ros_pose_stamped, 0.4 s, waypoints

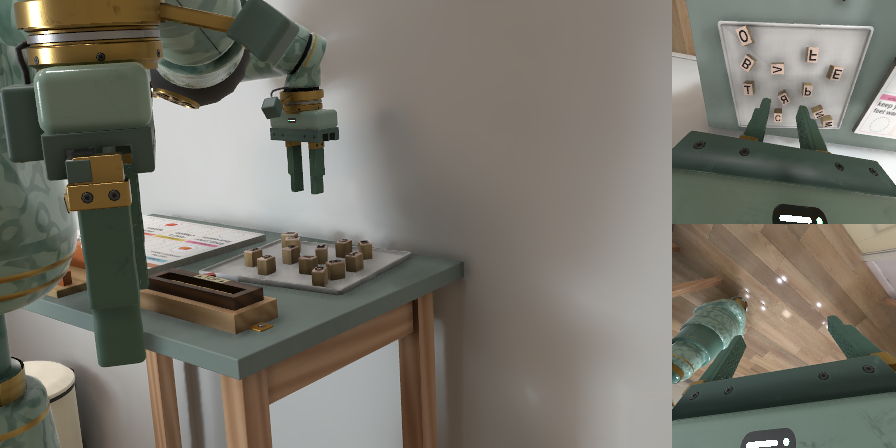R 247 -652 246, 0 0 -100, 0 -100 0, 110. L 489 224 142, -1 -1 -100, -56 83 0, 35. Base. Camera 277 -1081 373, 19 96 -22, 98 -20 -6
right_pose: {position: {x: 0.2466, y: -0.6515, z: 0.2455}, orientation: {x: 1.000, y: 0.000, z: 0.000, w: 0.000}}
right_gripper: {position: 0.1100}
left_pose: {position: {x: 0.4886, y: 0.2239, z: 0.1421}, orientation: {x: 0.296, y: -0.955, z: 0.001, w: 0.004}}
left_gripper: {position: 0.0353}
base: {forward: 0.0000, left: 0.0000, turn_left: 0.000}

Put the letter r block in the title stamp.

right_pose: {position: {x: 0.2466, y: -0.6518, z: 0.2454}, orientation: {x: 1.000, y: 0.000, z: 0.000, w: 0.001}}
left_pose: {position: {x: 0.5053, y: 0.2490, z: 0.0747}, orientation: {x: -0.081, y: -0.997, z: 0.001, w: -0.001}}
base: {forward: -0.0001, left: 0.0001, turn_left: 0.000}
